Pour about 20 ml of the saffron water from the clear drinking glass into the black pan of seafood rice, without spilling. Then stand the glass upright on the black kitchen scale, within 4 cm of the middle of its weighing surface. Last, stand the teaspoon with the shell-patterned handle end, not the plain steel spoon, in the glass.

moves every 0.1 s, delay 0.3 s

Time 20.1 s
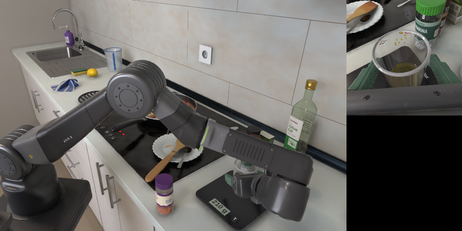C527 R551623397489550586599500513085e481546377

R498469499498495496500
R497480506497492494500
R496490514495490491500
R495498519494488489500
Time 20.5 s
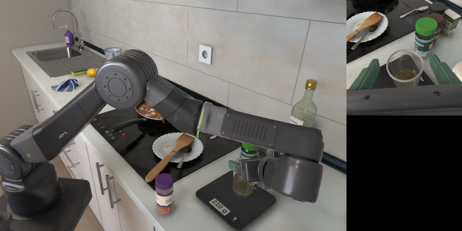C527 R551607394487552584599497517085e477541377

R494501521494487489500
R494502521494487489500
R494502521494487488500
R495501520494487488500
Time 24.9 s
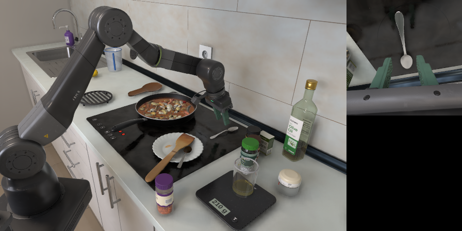C527 R550625478528595515452500588040e456526440

hold
hold
hold
hold
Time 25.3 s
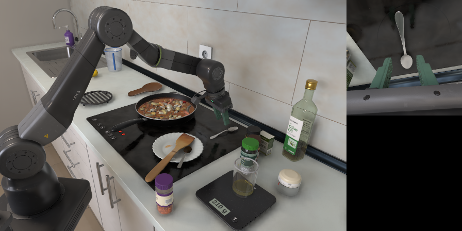C527 R550625478528595515452500588040e456526440

hold
hold
hold
hold
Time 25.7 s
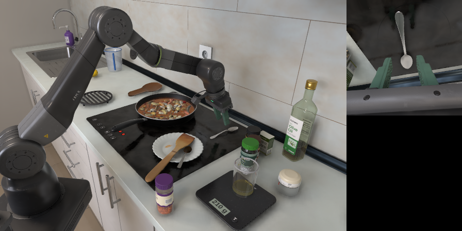C527 R550625478528595515452500588040e456526440

hold
hold
hold
hold
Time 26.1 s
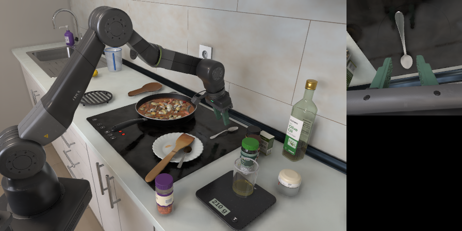C527 R550625478528595515452500588040e456526440

hold
hold
hold
hold
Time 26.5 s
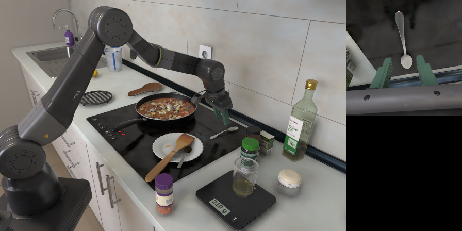C527 R550625478528595515452500588040e456526440

hold
hold
hold
hold
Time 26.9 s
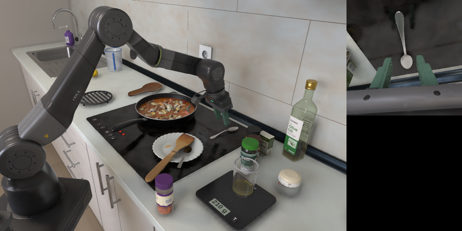C527 R550625478528595515452500588040e456526440

hold
hold
hold
hold
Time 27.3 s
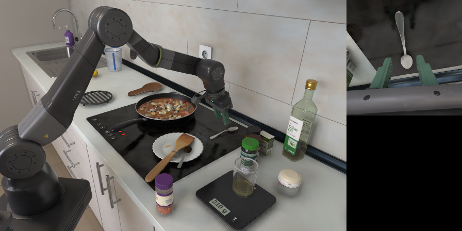C527 R550625478528595515452500588040e456526440

hold
hold
hold
hold
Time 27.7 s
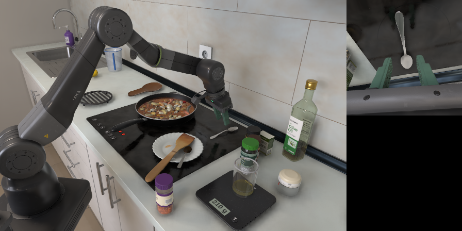C527 R550625478528595515452500588040e456526440

hold
hold
hold
hold
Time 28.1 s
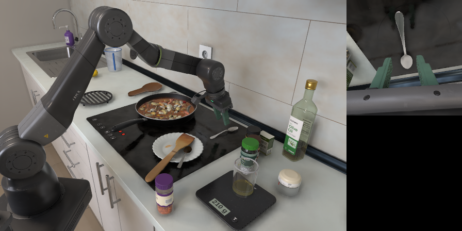C527 R550625478528595515452500588040e456526440

hold
hold
hold
hold
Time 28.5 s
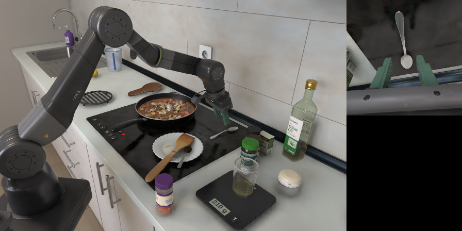C527 R550625478528595515452500588040e456526440

hold
R500503500499499500477
R501508500498498500500
R503515502497497501500
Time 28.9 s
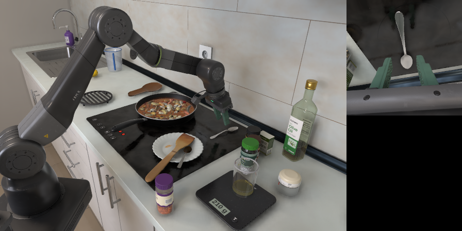C527 R550625478528595515452500588040e456526440

R505520502496496501500
R505520502496497501500
R504516501497498500500
R503513501
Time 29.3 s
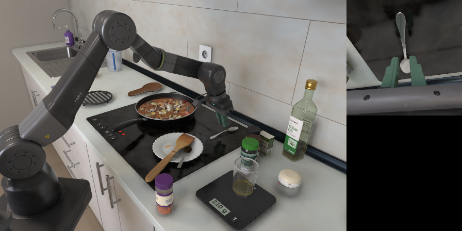C527 R552632479527596512449503586017e460531443

R502511500
R501507500
R501503500
R500501499
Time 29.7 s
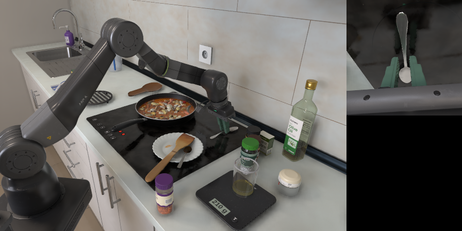C527 R554638479526596510447506585017e463536445

R499500499
hold
hold
R499500499500500500497
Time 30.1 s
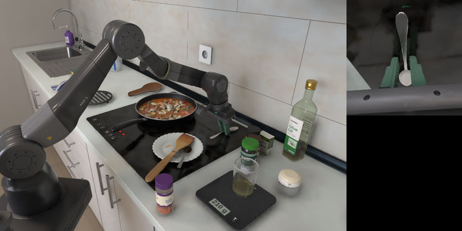C527 R554639480526596510447506585017e463536445

hold
hold
R499500499500500500497
R499500499500500500497
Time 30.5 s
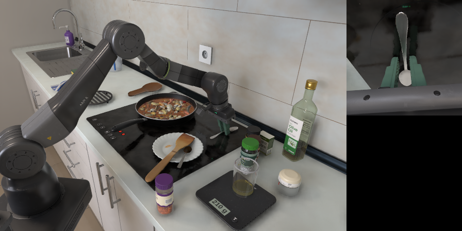C527 R554639480526596510447505585017e463536445

R499500499500500500497
R499500499500500500497
hold
R499500499500500500497
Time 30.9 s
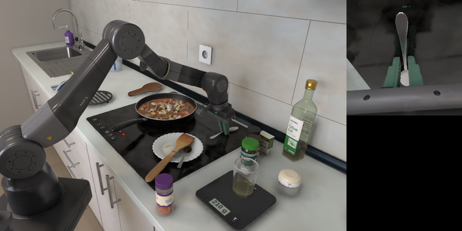C527 R554639480526596511447505585011e463537445

hold
hold
R499500499
hold
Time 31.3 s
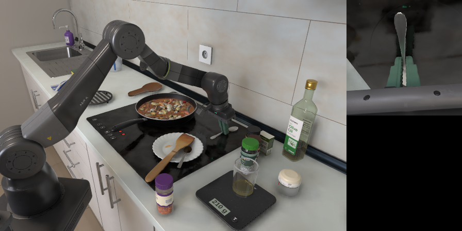C527 R554639480526596511447505585005e464537445

R499500499500500500506
hold
hold
hold
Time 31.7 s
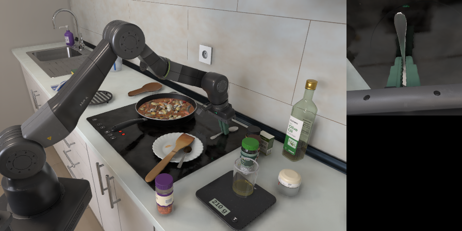C527 R554639480526596511447505585005e464537445

hold
hold
R497495499499500500500
R495488498498499501500
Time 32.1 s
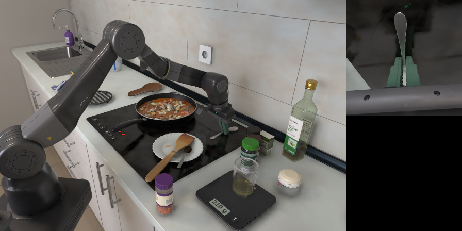C527 R554639480526596511447505584006e464537445

R492476496498498502500
R489466492497497503500
R487461487494496504500
R488462482492494505500
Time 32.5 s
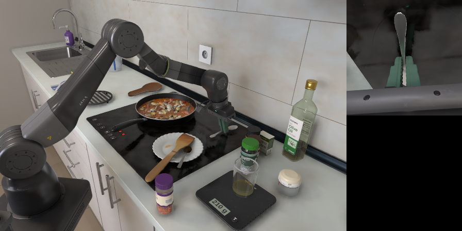C527 R553636479525596509446506584006e463535445

R490467473491493507500
R492473465489492508500
R494477461488491508500
R495481459487490509500
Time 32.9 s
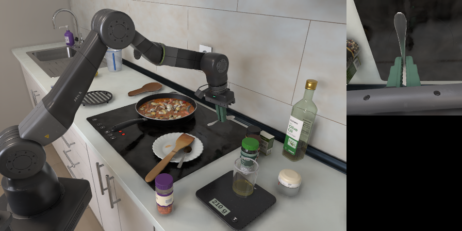C527 R548620473518598501439510579006e457528441

R496481457487490510500
R496481457487491509500
R496480457487491509500
R495480457487490509500
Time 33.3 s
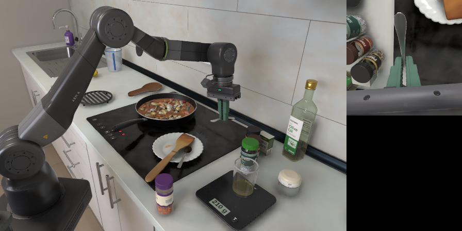C527 R546610453505598483425515565006e458526436

R496480456487490509500
R497480457486490509500
R497481457486490509500
R497482457487490509500
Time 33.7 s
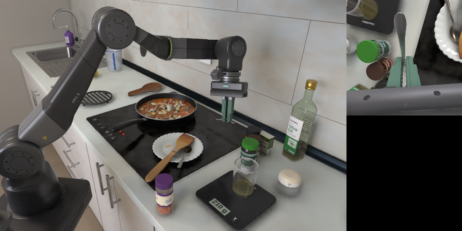C527 R545602437497594467416515552006e460526433

R499485454487491509500
R502489452487491509500
R506495450487490509500
R508499450487490509500
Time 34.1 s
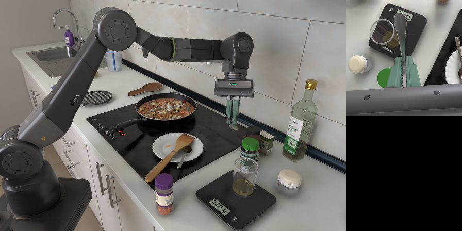C527 R544593415490583446407511534006e462526428

R508501454488491508500
R507500460490493506500
R504500472493495504500
R502500484496497502500
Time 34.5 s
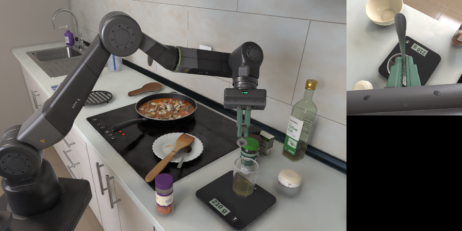C527 R548592396488572431402504521006e466528423

R500499493498498501500
hold
hold
hold
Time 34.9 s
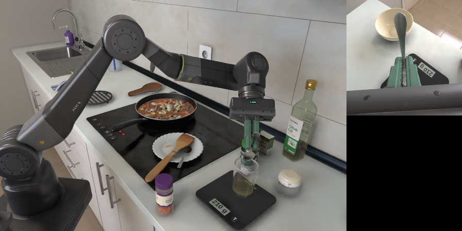C527 R550593385490564424401500513006e468530419

hold
R499500500
R499500501
hold
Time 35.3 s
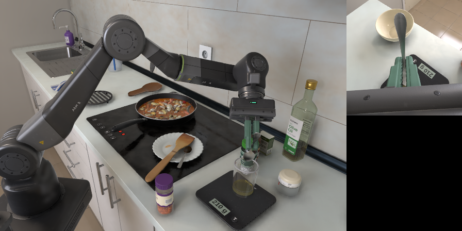C527 R550592385490564424401500513006e468530419

hold
hold
hold
hold
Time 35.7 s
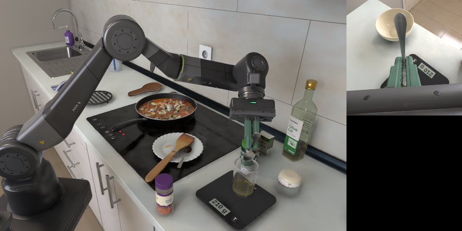C527 R550593385490564424401500513006e469530419

R499502500
R499505501
R499510503
R499514504
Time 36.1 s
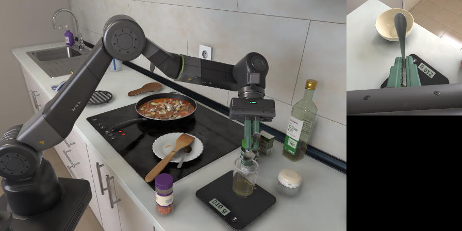C527 R550593385490564424401500513006e469530419

R499519505
R500523506
R500524506
R500523506
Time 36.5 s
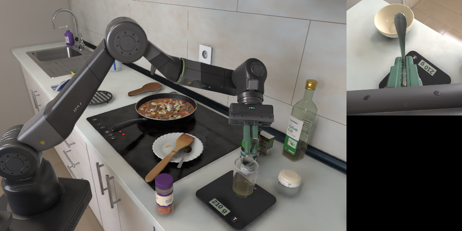C527 R550598387490564424401500513006e470531420

R499521505
R499517504
R499511503
R499506502
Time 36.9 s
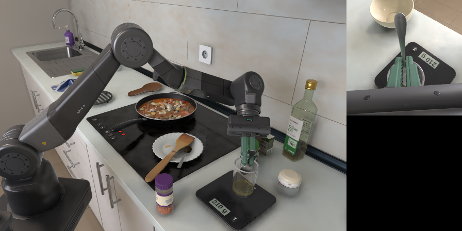C527 R550609389490564424401500513006e473535422

hold
R499500500
hold
hold
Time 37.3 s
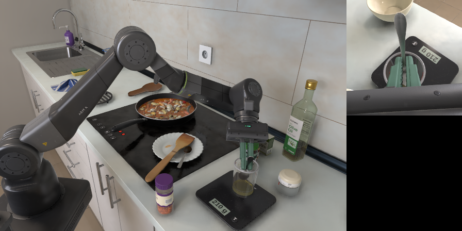C527 R550614390490564424401500513006e474538423

R499499499500500500513
hold
R499499500
hold
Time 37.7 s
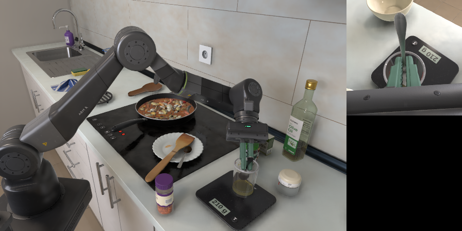C527 R550614390490564424401500513006e474538424

hold
hold
R499499500
R499496502
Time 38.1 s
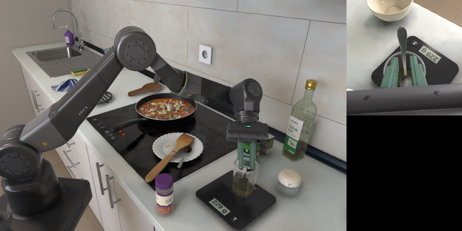C527 R551614390490564424401500513019e474538424

R500493505
R501487511
R501482516
R502478522
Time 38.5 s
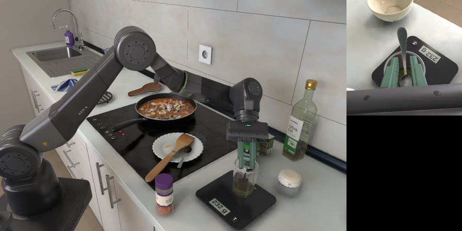C527 R551612392490564424401500513019e474538424

R503476527
R503475529
R503476529
R502481522
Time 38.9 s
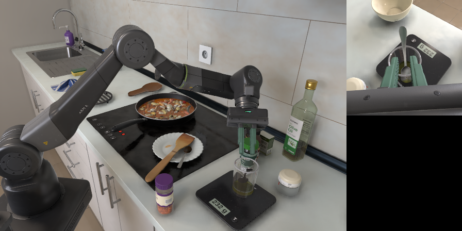C527 R552603401490564424401500513019e473538428

R501488514
hold
R499498501
hold
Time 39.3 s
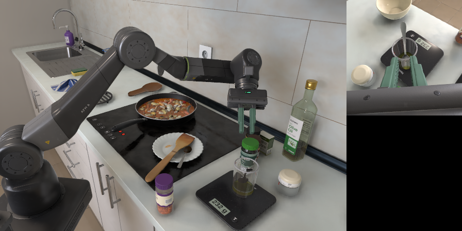C527 R553595411490564424401500513019e473540433

hold
hold
hold
hold
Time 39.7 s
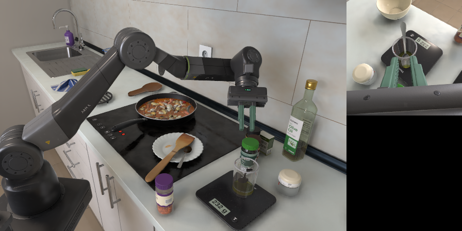C527 R554595412490564424401500513019e473540433

hold
hold
hold
hold
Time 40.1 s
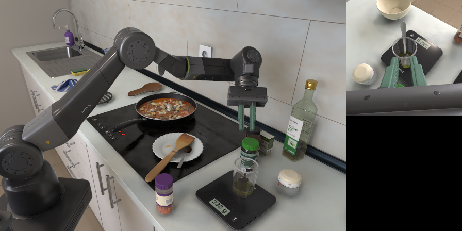C527 R554595412490564424401500513019e473540433

hold
hold
hold
hold
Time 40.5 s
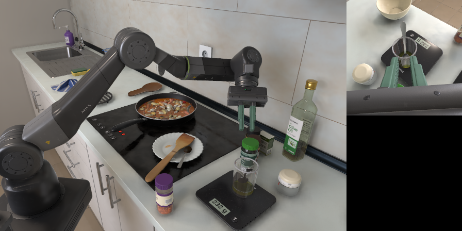C527 R554595412490564424401500513019e473540433

hold
hold
hold
hold
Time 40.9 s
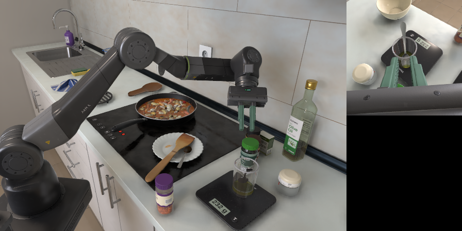C527 R554595412490564424401500513019e473540433

hold
hold
hold
hold
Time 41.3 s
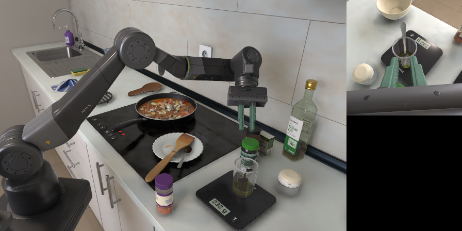C527 R554595412490564424401500513019e473540433

done
